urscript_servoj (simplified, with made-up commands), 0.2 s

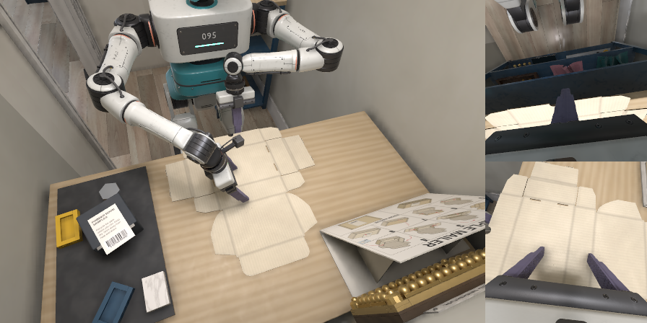R joints 94 19 -98 63 -65 70 -51, 575 -20 18, -1 42 -91, 100 1 0, 110. L joints 94 22 -97 131 -108 89 -70, 348 49 -7, 33 0 -95, 1 100 0, 0. Torso joints 229. Base. Camera 938 -168 751, -50 21 -84, 31 95 6
right: servoj([1.6374, 0.3253, -1.7051, 1.1006, -1.1298, 1.2152, -0.8892])
right: rq_move(36)
left: servoj([1.6489, 0.3805, -1.7005, 2.2862, -1.8931, 1.5548, -1.2274])
left: rq_move(255)
set_torso([0.229])
set_base([0.000, 0.000, 0.0000])

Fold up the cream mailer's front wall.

right: servoj([1.6109, 0.3179, -1.7231, 1.0981, -1.1487, 1.1909, -0.8926])
left: servoj([1.6748, 0.3798, -1.6873, 2.2924, -1.8938, 1.5699, -1.2239])
set_torso([0.228])
set_base([0.000, 0.000, -0.0001])
